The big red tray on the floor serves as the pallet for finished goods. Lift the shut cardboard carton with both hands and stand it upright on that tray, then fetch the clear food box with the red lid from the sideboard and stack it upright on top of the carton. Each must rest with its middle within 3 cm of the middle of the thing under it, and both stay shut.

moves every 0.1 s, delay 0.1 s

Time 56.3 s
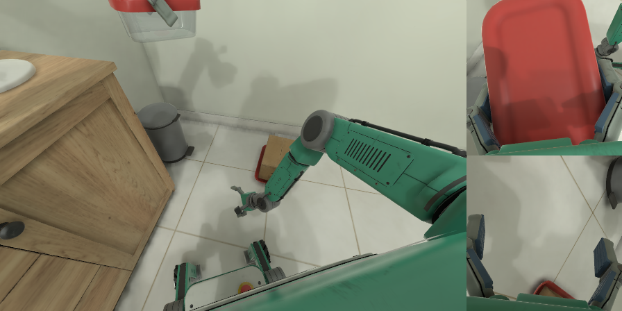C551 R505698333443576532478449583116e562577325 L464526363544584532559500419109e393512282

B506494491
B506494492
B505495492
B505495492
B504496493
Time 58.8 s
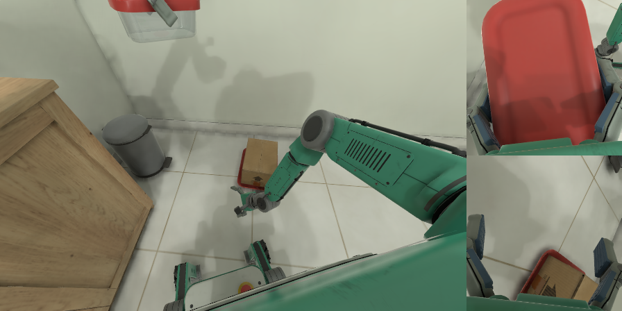C551 R505698333443576532478449583116e562577325 L464526363545584532559500419109e393512282

B505495492
B506494491
B506494490
B507494490
B507493490
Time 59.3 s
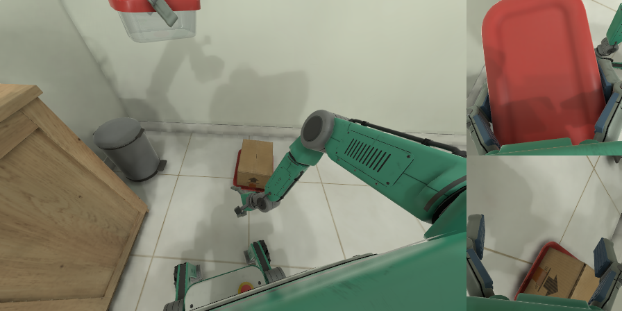C551 R505698333443576532478449583116e562577325 L464526363544584532559500419109e393512282

B507493489
B507493488
B508492487
B508492487
B508492488
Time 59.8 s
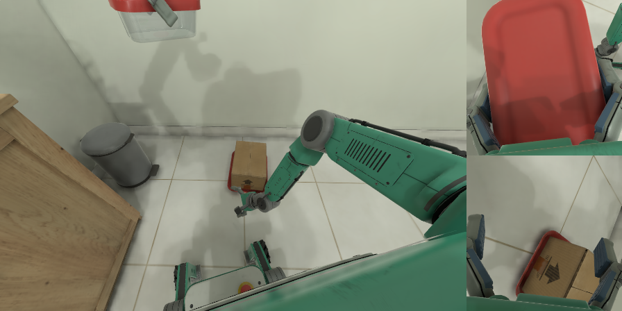C551 R505698333443576532478449583116e563577325 L464526363544584532559500419108e394512283

B507492488
B507492488
B507493488
B508493489
B507493489
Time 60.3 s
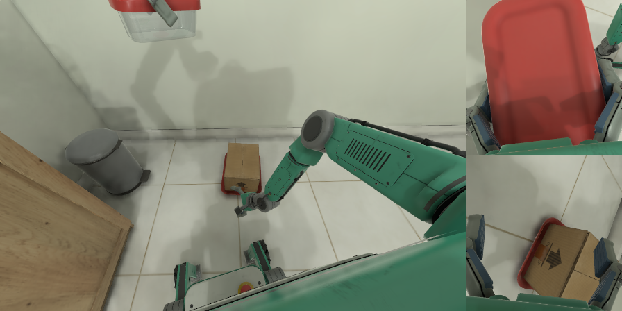C551 R505698333443576532478449583116e562577325 L464526363544584532559500419108e393512282

B507494489
B506494490
B505495491
B505495492
B504496493
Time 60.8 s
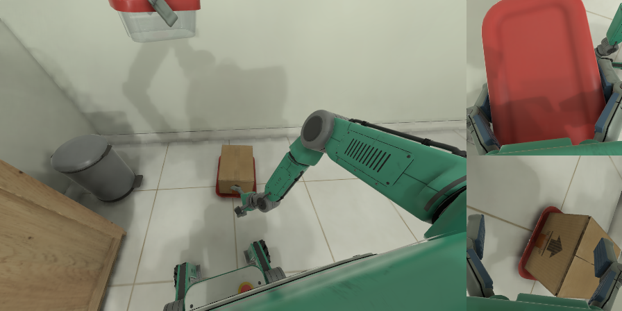C551 R505698333443576532478449583116e563577325 L464526363544584532559500419108e393512283

B504496495
B503497496
B502498496
B501499497
hold
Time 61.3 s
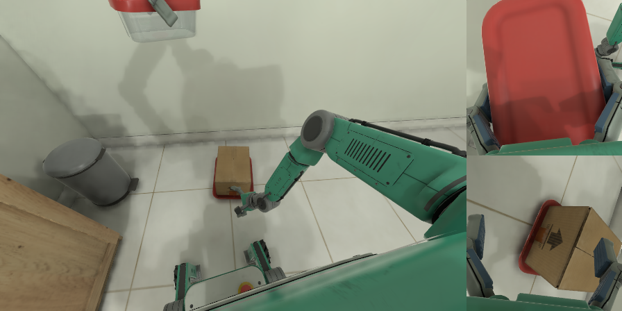C551 R505698333443576532478449583116e562577325 L464526363544584532559500419108e393512282

hold
B501499500
B501499499
hold
B501499498
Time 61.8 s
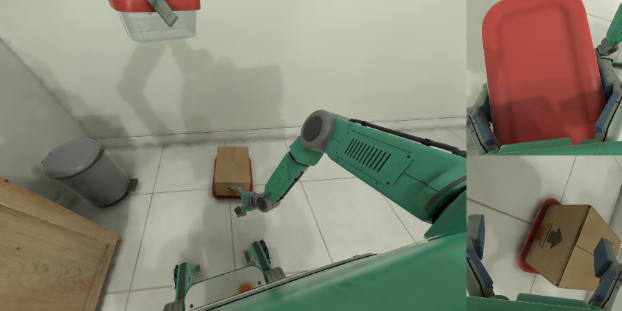C551 R505698333443576532478449583116e562577325 L464526363544584532559500419108e393512282

B501499498
B502498497
B502498497
B502498497
B502498496
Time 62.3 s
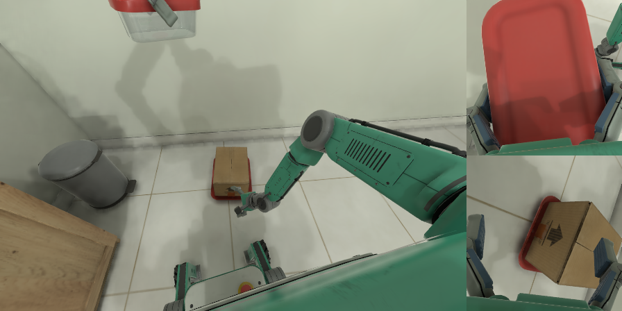C551 R505698333443576532478449583116e562577325 L464526363544584532559500419108e393512282

B503497496
B503497496
B503497496
B503497495
B503497494
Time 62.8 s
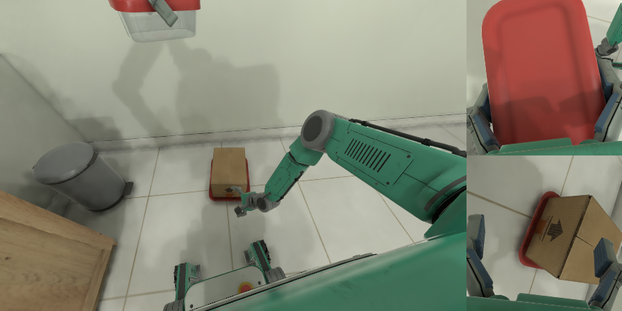C551 R505698333443576532478449583116e562577325 L464526363544584532559500419108e393512282

B503497494
B504497494
B504496495
B504496494
B504496494
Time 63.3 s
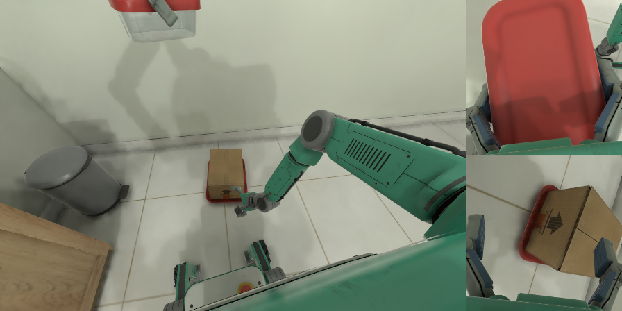C551 R505698333443576532478449583116e563577325 L464526363544584532559500419108e393512282

B504496494
B504496494
B504496493
B504496493
B504496494
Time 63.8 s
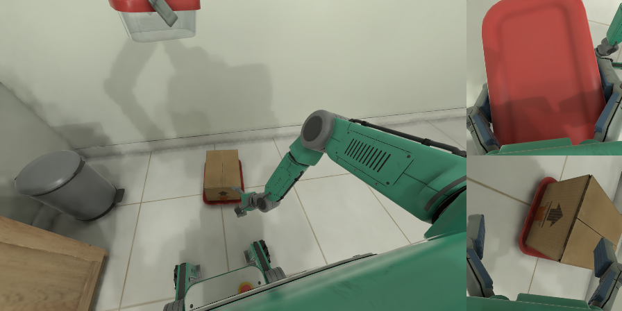C551 R505698333443576532478449583116e563577325 L464526363544584532559500419108e393512283

B504496494
B503496494
B503496494
B504497494
B504497494
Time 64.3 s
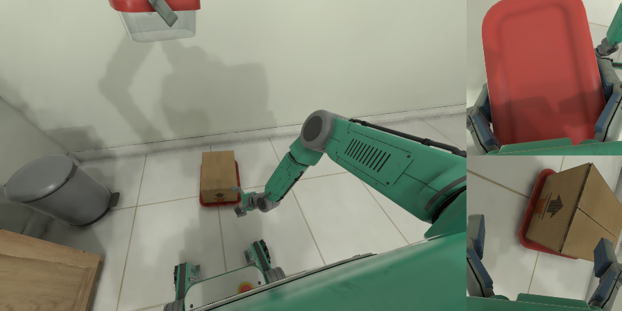C551 R505698333443576532478449583116e562577325 L464526363544584532559500419108e393512282

B504497494
B503496495
B503497495
B503497495
B503497495
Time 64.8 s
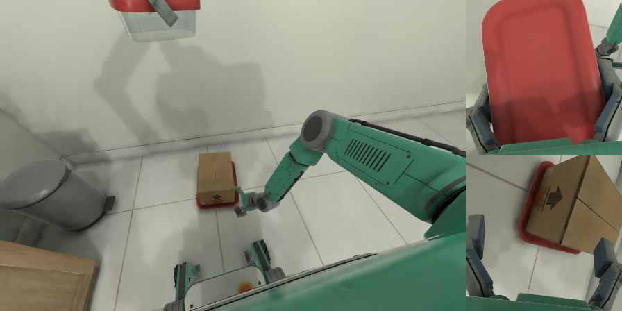C551 R505698333443576532478449583116e562577325 L464526363544584532559500419108e393512282

B503497496
B503498496
B502498496
B502498497
B502498497
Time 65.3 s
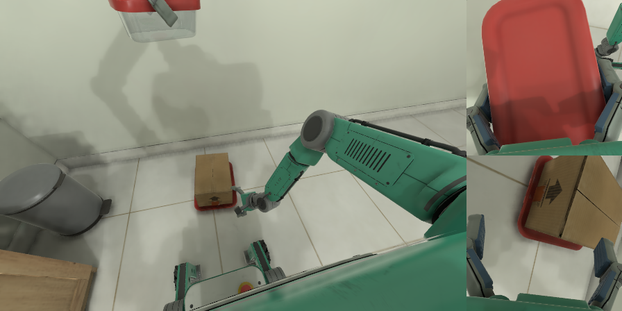C551 R505698333443576532478449583116e562577325 L464526363544584532559500419108e393512282

hold
B501499498
B501499498
hold
B501499499
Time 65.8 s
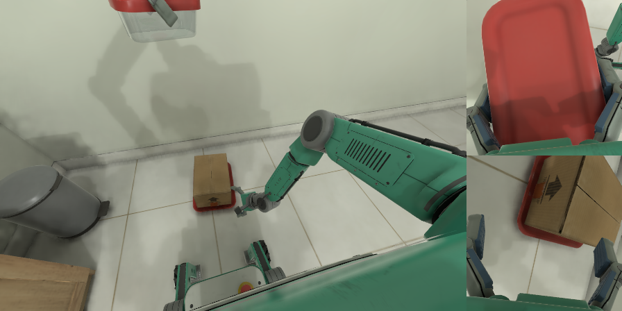C551 R505698333443576532478449583116e562577325 L464526363544584532559500419108e393512282

hold
B504495493
B513486478
B525474461
B533465448
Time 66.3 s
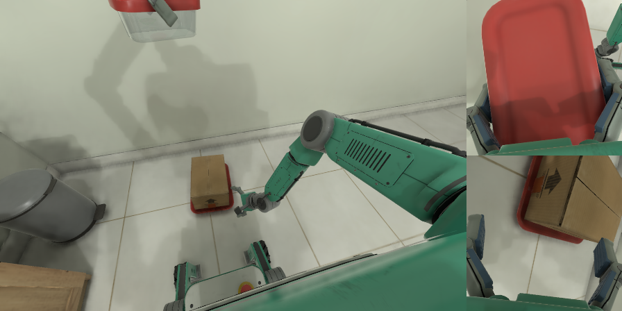C551 R506697334444576532478449583116e564577326 L464526363545583533559500419108e394512283

B535461442
B533464445
B526473457
B515486475
L493497495501500499500
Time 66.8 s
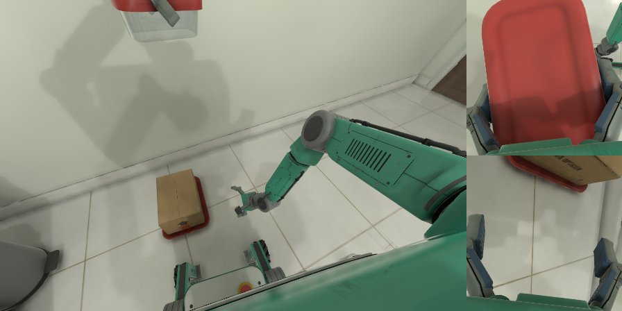C551 R504698332443576531478449583116e562577324 L464526363543584532559500419108e392511281

hold
hold
L500499500
hold
hold
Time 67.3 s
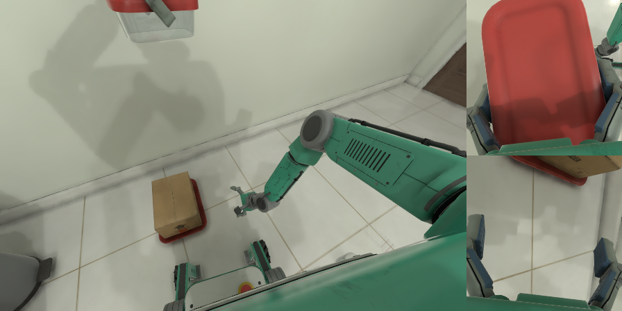C551 R505698333443576532478449583116e562576325 L463526363545583532559500419108e392512282

hold
hold
hold
L494510497500496500500
L487523494501491500500
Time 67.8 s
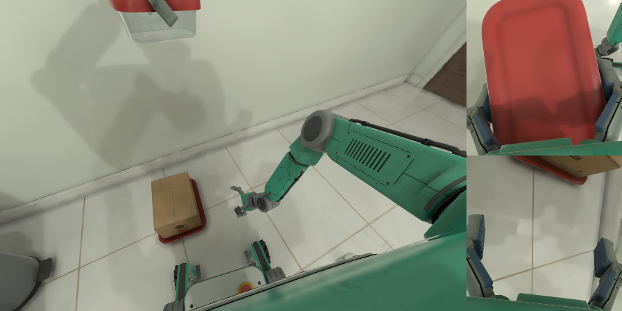C551 R505698333443576532478449583116e562577325 L464526363544584532559500419108e393512282

L480535492501487499500
L476542491501484499500
L476547492501483500500
L477547492501484500500
L478547491501484500500
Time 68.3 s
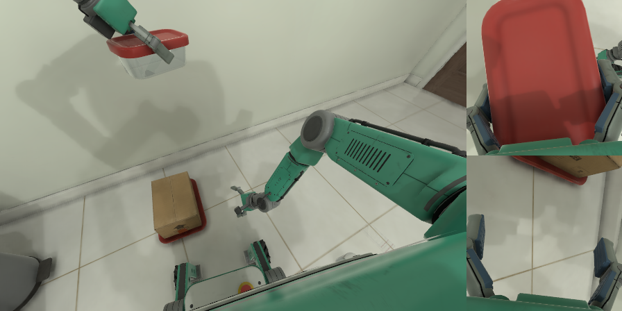C551 R505698333443576532478449583116e562577325 L454546360535583544577501436108e379519275

L478547492501484500500e482522490
L480547492501484500500e486522492
L481548493500485499500e488522493
L482548493501485499500
L482549493501485500500
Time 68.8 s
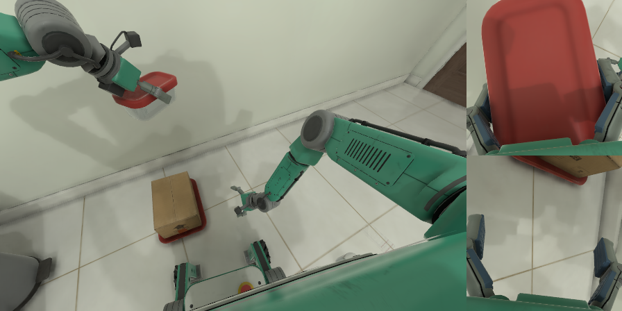C551 R505698333443576532478449583116e562577325 L443572356522582553592501461108e369529269

L483550493501486500500
L484549493501486500500
L484549494501486500500e498529498
L486549494501487500500e501532500
L487550495501488500500
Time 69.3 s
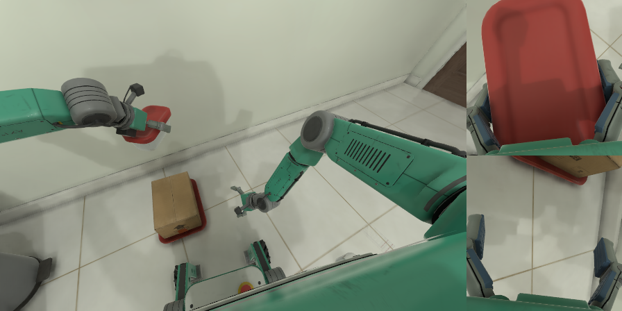C551 R505698333443576532478449583116e562577325 L433599353507581559599501486108e366541267

L487550495501488500500
L488551495501488500500
L489550495501489500500
L490550495500490500500
L491551495500490500500
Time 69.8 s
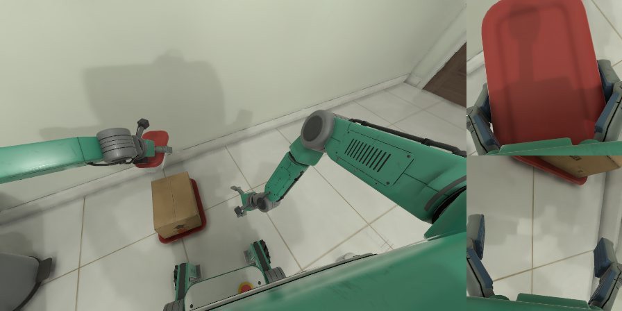C551 R505698333443576532478449583116e562577325 L427627351495580560600501508108e368557267

L492551496501491500500e512535499
L492551496501492500500e514536498
L493551497501493500500
L494551497501493500500
L496552497501494500500
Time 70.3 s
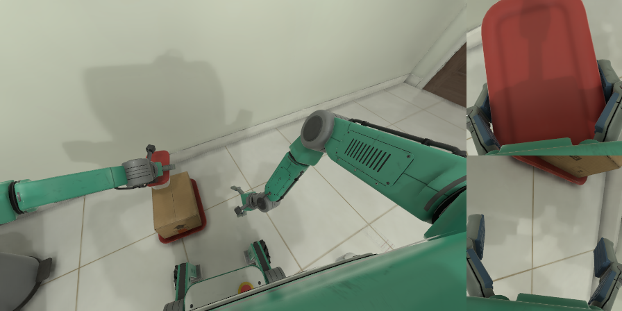C551 R505698333443576532478449583116e562577325 L422655350485579559597500524108e374574266

L496552497501495500500
L497551498500496500500
L497550498500497500500
L498544499500498500500
L499537499500498500500
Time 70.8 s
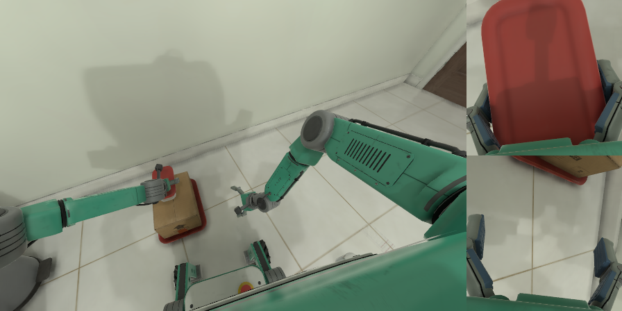C551 R505698333443576532478449583116e562577325 L420684349480579558595500533108e386590266

L500528500
L501521500
L500513500
L500507499
L500503499
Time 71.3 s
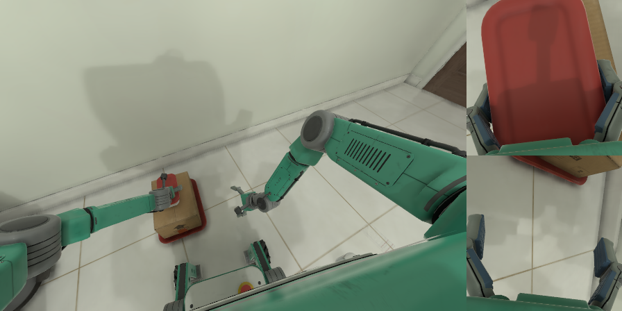C551 R505698333443576532478449583116e562577325 L419700349479579557594500534108e397599265

hold
hold
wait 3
L501497501
hold
hold
